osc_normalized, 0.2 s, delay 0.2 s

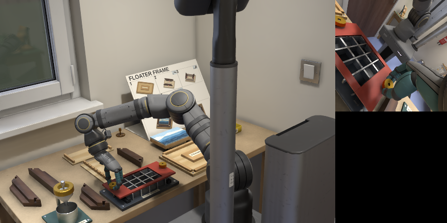R 424 148 64, 7 2 -100, -99 -14 -8, 20, tips 11 22 104, 18 55 105, 4 55 105. Base. Camera -564 708 749, 72 -58 -36, -64 -77 -4

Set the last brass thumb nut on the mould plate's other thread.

[-0.005, 0.008, -0.001, 0.006, -0.002, -0.562, 0.86, 0.000, 0.000, 0.000, 0.000, 0.000, 0.000, 0.000, 0.000, 0.000, 0.000, 0.000, 0.000]
